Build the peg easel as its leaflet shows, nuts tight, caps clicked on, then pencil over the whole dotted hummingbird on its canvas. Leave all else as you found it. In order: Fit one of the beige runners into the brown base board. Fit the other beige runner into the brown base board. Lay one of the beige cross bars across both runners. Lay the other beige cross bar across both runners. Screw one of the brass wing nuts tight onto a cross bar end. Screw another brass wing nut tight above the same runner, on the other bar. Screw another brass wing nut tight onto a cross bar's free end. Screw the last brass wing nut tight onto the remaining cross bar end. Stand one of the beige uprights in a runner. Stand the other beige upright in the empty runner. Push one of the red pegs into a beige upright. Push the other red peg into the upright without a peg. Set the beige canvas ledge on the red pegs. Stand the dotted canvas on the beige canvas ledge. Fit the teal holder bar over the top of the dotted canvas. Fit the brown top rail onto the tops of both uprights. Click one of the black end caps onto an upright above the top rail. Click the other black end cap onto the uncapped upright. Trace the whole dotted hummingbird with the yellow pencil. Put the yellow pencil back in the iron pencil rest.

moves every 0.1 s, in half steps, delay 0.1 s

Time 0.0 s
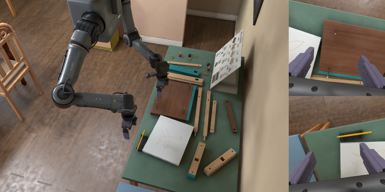C550 R477810452500600500529500596094e409718440 L526819533500600500529500596094e479767611

hold
E510497
E535490
E565482
E585477
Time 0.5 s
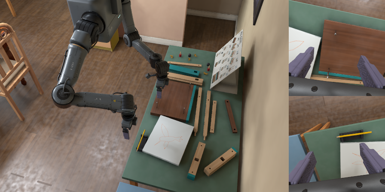C550 R477810452500600500529500596094e409718440 L526819533500600500529500596094e479767611

E584478
E561484
hold
hold
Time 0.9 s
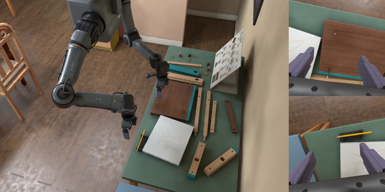C550 R477810452500600500529500596094e409718440 L526819533500600500529500596094e479767611

hold
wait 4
L502500499
L512498498498504494500
L529492498497508489500
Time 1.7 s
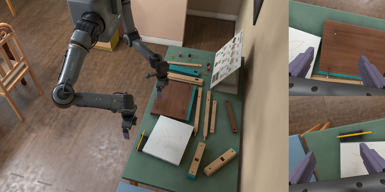C550 R477810452500600500529500596094e409718440 L526819533500600500529500596094e479767610

L546486499497512482500
L562482498494516475500
L574476496493522471500
L582468496494526466500
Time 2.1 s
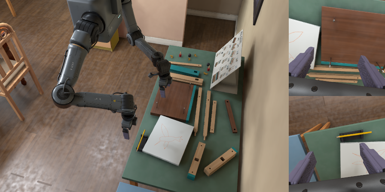C550 R477810452500600500529500596094e409718440 L535816533513599497537498593094e486767614

L589462496495532462500
L592458499494536460500e584474550
L591454504497542461500e592464556
L590452512499546463500e592454562
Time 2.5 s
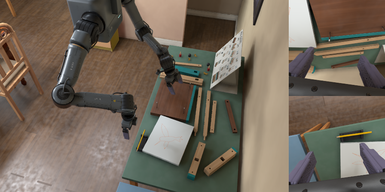C550 R477810452500600500529500596094e409718440 L554808532538591486556489582094e501763623

L582454521504548465500e589444567
L574460538510548470500e587432572
L567464555514548477500e582422577
L563472577518546484500e573412582
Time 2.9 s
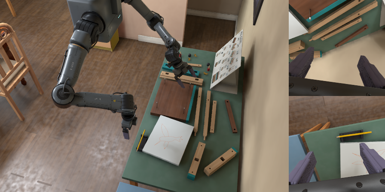C550 R477810452500600500529500596094e409717440 L572798537554580472576468557094e522751638

L557478598522540489500e561406584
L549480621526536496500e550400587
L541482640528530504500e535398588
L533482657530522510500e520396586
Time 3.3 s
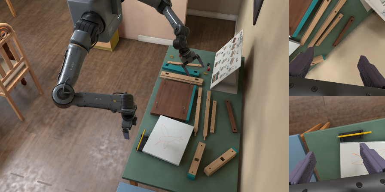C550 R477810452500600500529500596094e409718440 L585793558551580468586454524094e535730656

L520480669529516514500e505400584
L506476676529508518500e492408582
L491474676526500523500e480416577
L478470668522496525500e470424572
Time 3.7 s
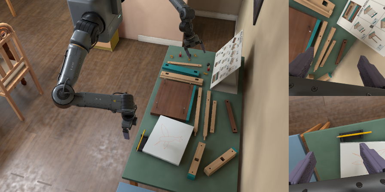C550 R477810452500600500529500596094e409718440 L590788595540590481592460503094e537709676

L466470657518492526500e464436565
L455472641513488528500e459446558
L449474622510488526500e459458550
L447476602508488525500e459470544
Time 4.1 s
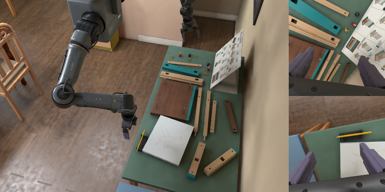C550 R477810452500600500529500596094e409718440 L582782629522597495598478504094e528694691

L448478583504486522500e463476536
L453482565503488518500e467482529
L460486548500490515500e473490523
L470492532500492513500e482492516
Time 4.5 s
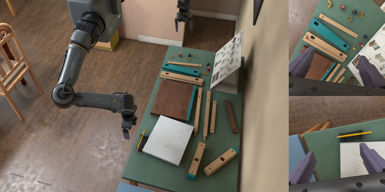C550 R477810452500600500529500596094e409718440 L571777649506600500599494513094e519688700

L481494520500496508500
L490496509
hold
hold
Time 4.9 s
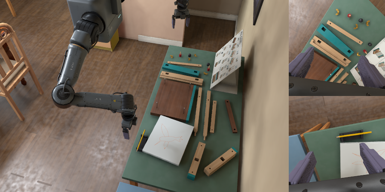C550 R477810452500600500529500596094e409718440 L566775654500600500599500517094e516687703

hold
L490496522498492499500
L476492545496486495500
L468490560494482494500
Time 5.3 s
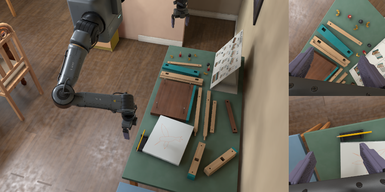C550 R477810452500600500529500596094e409718440 L565775657501600499598499521094e514687704

L467490562492480494500
L467490558493482496500
L471490551495484497500
L484494530498490499500
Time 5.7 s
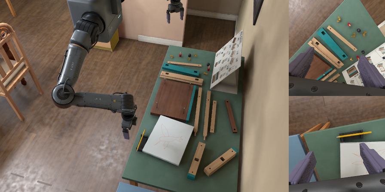C550 R477810452500600500529500596094e409718440 L557772670505600494594497534094e497688713

hold
hold
hold
B501500500
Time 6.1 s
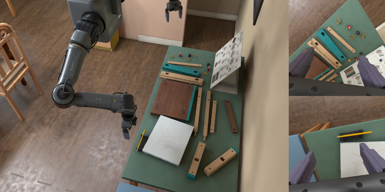C550 R477810452500600500529500596094e409718440 L556772672506600494593497537094e492688715

B509504500
B522510500
B536516500
B544519499
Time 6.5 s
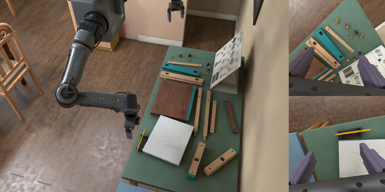C550 R483810453500600500529500596094e413718440 L562772673506600494593497537094e497688715

B543519499
B535515500
L496502501500500500500 B522509500
hold
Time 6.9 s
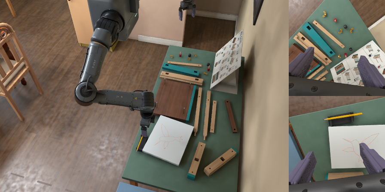C550 R503810455500600500529500596094e433718442 L582772675506600494593497537094e516688717

hold
hold
hold
hold
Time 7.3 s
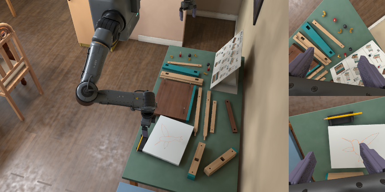C550 R502810455500600500529500596094e435718443 L582772675506600494593497537094e518688718

hold
R522494512505486496500e518500497
R549488525511470495474e535500491
R573482519514458491500e551504490
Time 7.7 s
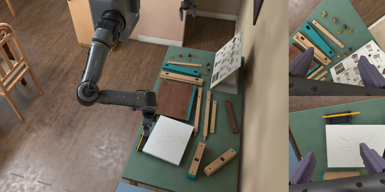C550 R506809457501600503522497598094e436718442 L582772675506600494593497537094e518688717

R586478509515448489500e558504491
R591474491513444488500e567502492
R594470473509442487500e573496492
R594472459503442489500e582494496
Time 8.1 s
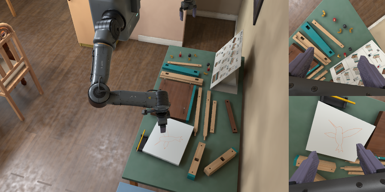C550 R525804457506599514482487598074e449718440 L582772675506600494593497537094e518688717

R593474448495442491500e589488498
R592476447492442494500e599480501
R592476445488442495500e602474506
R590478445484442496500e607466513
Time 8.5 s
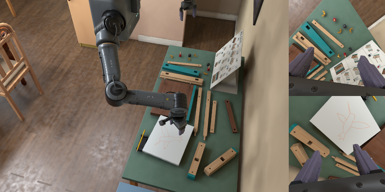C550 R545799446505599514441491581068e468716440 L582772675506600494593497537094e518688718

R589484448483444499500e609458521
R592488453484448501500e615458534
R593488457486456502500e616470552
R580492469490472501500e603482556
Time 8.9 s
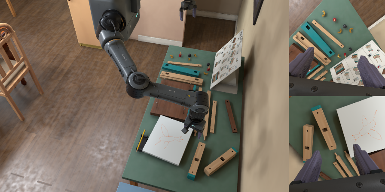C550 R564795435501600504414498551068e492708445 L582772675506600494593497537094e518688718

R562498483492484500500
R533500492
hold
R500502500500500500500
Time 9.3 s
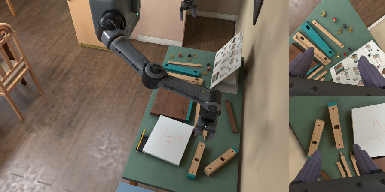C550 R575794432500600500409500541068e510705456 L582772675506600494593497537094e518688718

hold
hold
hold
R499506498 L500506500
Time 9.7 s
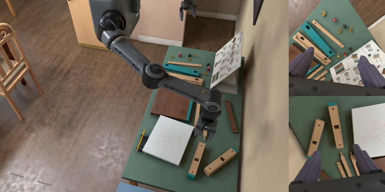C550 R575795432500600500409500541068e510705456 L582772675506600494593497537094e518688718

R500514500e500514500 L500514500e500514500
R500524500e498526499 L500524500e500526500
R498534501e498536499 L498534501e500536500
R500540500e501540502 L500542500e500538500
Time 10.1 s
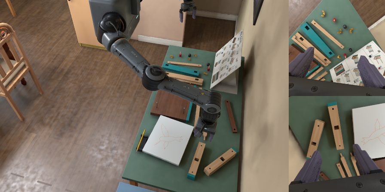C550 R575799432500600500409500541068e510708456 L582776675506600494593497537094e518691717

R500550500e504544505 L502548499e502538499
R500546500e503542503 L500546500e502538499
R500540500e500538500 L500540500e500538500
R500538500e499538498 L500538500e498538501
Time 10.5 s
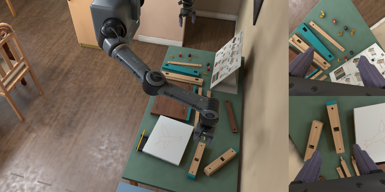C550 R575809432500600500409500541068e511717457 L582786675506600494593497537094e518699717

R500540500e500540500 L498540501e500540500
R500538500e500538500 L500536500e500538500
R500536500e499538498 L500534500e500538500
R500538500e500538500 L500538500e500540500
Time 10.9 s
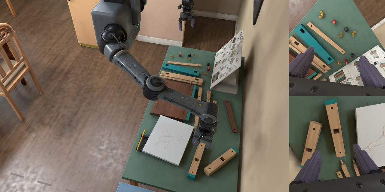C550 R575817432500600500409500541068e511726456 L582795675506600494593497537094e518708717

R500536500e500536500 L500536500e500538500
R501538502e500538500 L500538500e500536500
R500538500e500538500 L498540501e500538500
R500538500e500536500 L500536500e500538500
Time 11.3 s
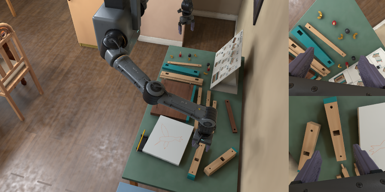C550 R575826432500600500409500541068e511734456 L582803675506600494593497537094e518716717

R502534499e499536498 L502534499e500538500
R500540500e500542500 L500542500e500542500
R500538500e500540500 L500540500e500540500
R500540500e500540500 L500538500e500538500
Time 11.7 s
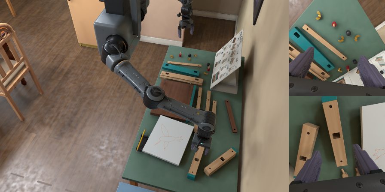C550 R575834432500600500409500541068e511743456 L582812675506600494593497537094e518725717

R500542500e500542500 L498542501e500542500
R500538500e499538498 L500538500e500540500
R500538500e499540498 L502538499e500540500
R500540500e499542498 L500542500e500544500
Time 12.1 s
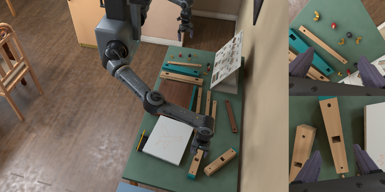C550 R575843432500600500409500541068e511751456 L582820675506600494593497537094e518734717

R500538500e499540498 L500538500e500542500
R500530500e497536497 L500528500e498540501
R500518500e497524497 L498520501e498528501
R499508498 Le500510500
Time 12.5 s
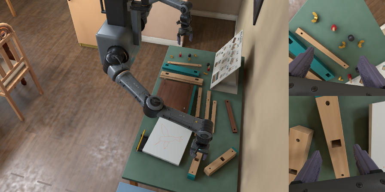C550 R575850432500600500409500541068e510760456 L582828675506600494593497537094e518743717

hold
hold
hold
L500502500
R500502500
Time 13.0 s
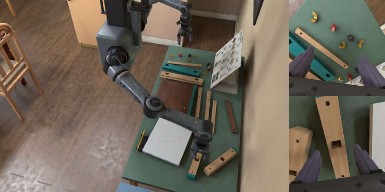C550 R575851432500600500409500541068e510761456 L582828675506600494593497537094e518744718

R500510500
R500520500
R500536500
R500554500
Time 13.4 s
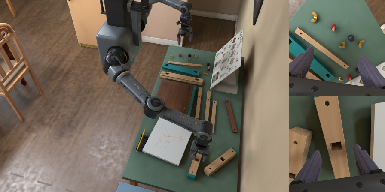C550 R575854432500600500409500542068e511762457 L582828675506600494593497537094e518744718

R498556501
R500548500
R502534499
R502520499
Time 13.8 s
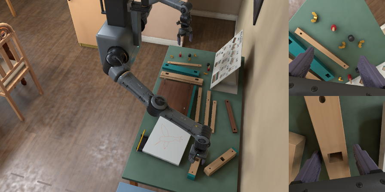C550 R575865432500600500409500541068e515768463 L582828675506600494593497537094e518744718

hold
hold
R499500498498500501460
R500502500500500500460
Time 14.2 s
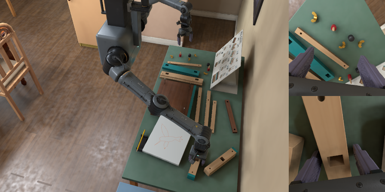C550 R575867432500600500409500541068e517769466 L582828675506600494593497537094e518744718

R500502500500500500460
hold
R500500500500500500460
R500500500500500500460
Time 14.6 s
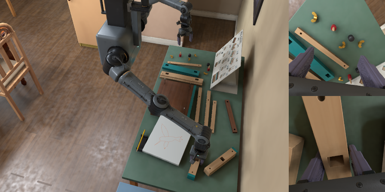C550 R575867431500600500409500541046e517769466 L582828675506600494593497537094e518744718

R500500500500500500490
R500500500500500500490
R500500500500500500490
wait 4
R500486500
R499468502500498500500
R499440509503488497500
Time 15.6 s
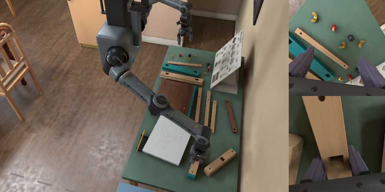C550 R575866432500600500409500541046e516769465 L582828675506600494593497537094e518744718

R500420521509476495500
R496414543510466493500
R493420567510458493500e444458448
R486432584510458493500e453446456
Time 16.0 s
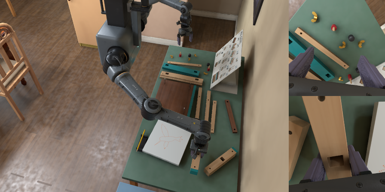C550 R575851437503600504403502526046e505762452 L582828675506600494593497537094e518744718

R481444594508462493500e464442465
R480454598506464494500e468448476
R477460601505464494500e483454484
R475466604503464495500e489466491
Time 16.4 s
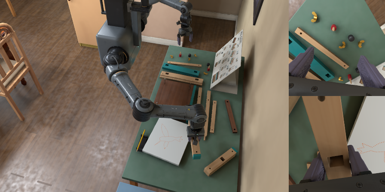C550 R571838456506599511400507497046e496751444 L582828675506600494593497537094e518745718

R475472602503464495500e496484495
R473478602501464496500e500494500
R473482602498464494500e512490505
R471486603497462497500e524478511
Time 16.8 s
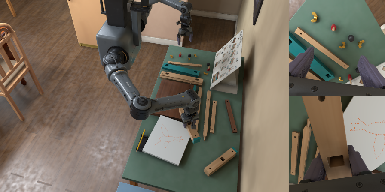C550 R565832479507599513405511470046e495746443 L582828675506600494593497537094e518745718

R470490601497462497500e530478516
R466496600495460497500e537490520
R463500599493456498500e546496528
R458510596492452500500e555494535
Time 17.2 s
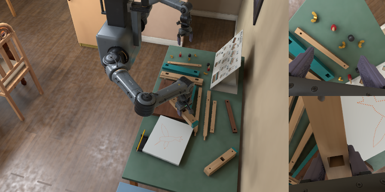C550 R558830501506599512419512443046e501743447 L582828675506600494593497537094e518745718

R456516589490448501500e561482548 Le500500500
R456524574488446502500e561482550
R455530558488446502500e552500547
R461530537490454503500e538510534
